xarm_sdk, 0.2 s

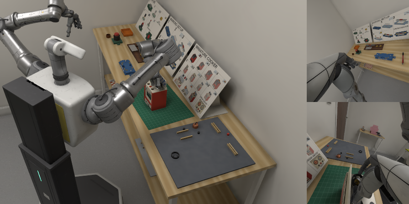R 580 -167 158, 19 -23 -96, -76 -65 0, 23, tips 15 23 122, 17 77 123, 7 47 73, -11 45 65. L 465 381 378, 0 0 -100, -95 -32 0, 104, tips 9 10 133, 25 -112 135, 6 -113 135, -11 -113 131. Base. Camera -575 -926 1148, 64 44 -63, 59 -81 3
right.set_servo_cartesian([579.7, -166.8, 157.8, 179.9, -17.2, -49.6])
right.set_gripper_position(188)
right.move_thumb(15.2, 23.1, 121.8)
right.move_index(17.0, 77.2, 123.4)
right.move_middle(6.7, 47.3, 73.3)
right.move_ring(-10.7, 45.2, 64.8)
left.set_servo_cartesian([464.9, 380.8, 378.0, -180.0, 0.0, -71.6])
left.set_gripper_position(850)
left.move_thumb(8.8, 9.9, 133.1)
left.move_index(24.9, -112.5, 134.8)
left.move_middle(6.5, -112.6, 135.3)
left.move_ring(-11.4, -113.3, 131.3)
base.move(0.0, 0.0, 0.0)

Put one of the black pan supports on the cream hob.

right.set_servo_cartesian([579.0, -167.1, 150.1, 179.9, -17.2, -49.5])
right.set_gripper_position(64)
right.move_thumb(14.8, 27.1, 121.1)
right.move_index(18.0, 73.3, 122.4)
right.move_middle(6.8, 47.2, 73.0)
right.move_ring(-10.7, 45.1, 64.9)
left.set_servo_cartesian([465.1, 380.8, 377.8, -180.0, 0.0, -71.6])
